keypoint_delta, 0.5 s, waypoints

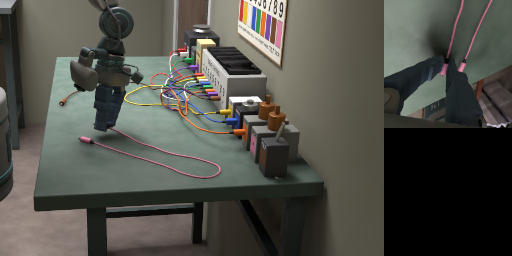R -199 488 1252, -12 97 -20, -48 -24 -84, 10. Base. Camera 520, 1 36 93, 100 -4 0

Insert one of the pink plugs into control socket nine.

R547458521489499507487505535 B500500500
